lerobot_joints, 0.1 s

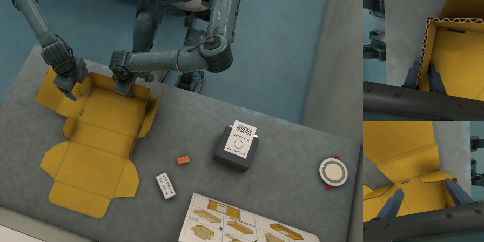R joints 103 27 -101 84 -78 86 -36, 514 -115 96, 0 1 -100, -100 -3 0, 88. L joints 103 17 -113 97 -80 70 -12, 436 32 18, 1 0 -100, 100 4 1, 21. Torso joints 287. Base. Camera 802 394 1080, -30 -13 -95, -39 92 0
{"right_j1.pos": 103.0, "right_j2.pos": 26.9, "right_j3.pos": -101.5, "right_j4.pos": 84.0, "right_j5.pos": -77.6, "right_j6.pos": 85.6, "right_j7.pos": -36.5, "right_grip.pos": 80, "left_j1.pos": 103.2, "left_j2.pos": 17.1, "left_j3.pos": -112.5, "left_j4.pos": 97.4, "left_j5.pos": -79.9, "left_j6.pos": 70.2, "left_j7.pos": -11.8, "left_grip.pos": 19, "t1.pos": 286.8, "forward.pos": 0.0, "left.pos": 0.0, "turn_left.pos": 0.0}

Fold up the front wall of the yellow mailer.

{"right_j1.pos": 102.1, "right_j2.pos": 22.2, "right_j3.pos": -100.7, "right_j4.pos": 72.5, "right_j5.pos": -77.2, "right_j6.pos": 87.3, "right_j7.pos": -43.1, "right_grip.pos": 79, "left_j1.pos": 102.7, "left_j2.pos": 17.0, "left_j3.pos": -112.3, "left_j4.pos": 95.8, "left_j5.pos": -79.3, "left_j6.pos": 70.5, "left_j7.pos": -13.8, "left_grip.pos": 10, "t1.pos": 286.8, "forward.pos": -0.1, "left.pos": -0.1, "turn_left.pos": 0.0}
